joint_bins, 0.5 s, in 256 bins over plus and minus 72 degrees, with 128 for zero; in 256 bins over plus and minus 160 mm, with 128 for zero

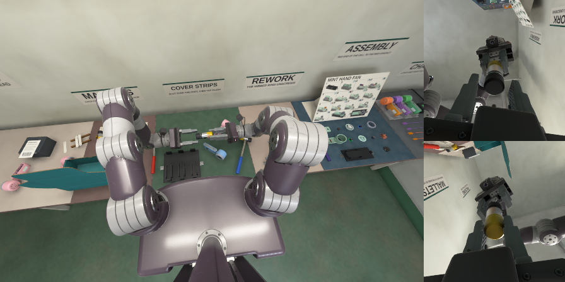R joints 15 29 86 45 -105 -95 -155, 379 -52 264, 0 100 -1, -99 0 11, 28. L joints 11 69 4 111 -101 -89 159, 379 28 263, 0 -100 0, 96 -1 29, 46. Torso joints 846. Base. Camera 8 -8 903, 47 -6 -88, -12 -99 0

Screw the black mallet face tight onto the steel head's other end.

128 128 128 128 128 128 128 0 126 128 129 128 131 127 127 125 128 128 128 128
